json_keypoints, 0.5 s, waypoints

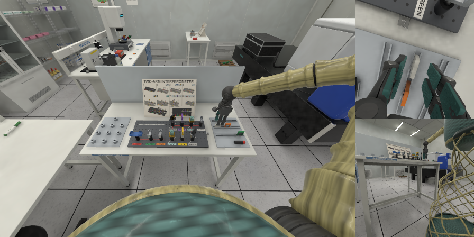R 680 -376 943, 0 0 -100, 99 -12 0, 40. Base. Camera 131 -10 1558, 70 -8 -71, -12 -99 0
{"arm": {"points": [679.6, -376.3, 1063.1, 649.6, -372.2, 943.1, 709.4, -379.3, 943.0]}, "base": [0.0, 0.0, 0.000]}

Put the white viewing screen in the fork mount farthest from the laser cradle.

{"arm": {"points": [679.9, -377.1, 1031.7, 650.0, -373.0, 911.7, 709.8, -380.1, 911.6]}}
